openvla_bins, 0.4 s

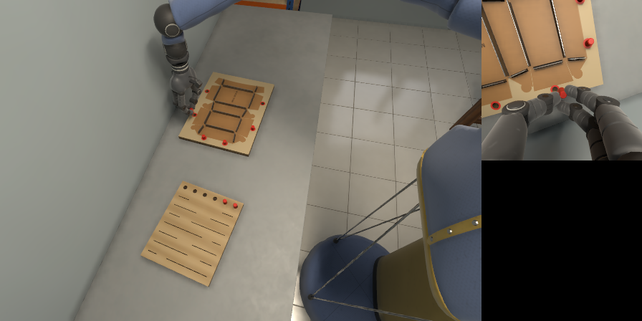R -207 -218 1096, 3 60 80, -59 66 -47, 0, tips 0 -13 175, 15 14 179, -15 2 174. Base. Camera 904, -4 -50 -86

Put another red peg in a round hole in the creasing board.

122 114 141 127 130 131 0 128 128 128 128 128 128 128 128 128 128 128 128
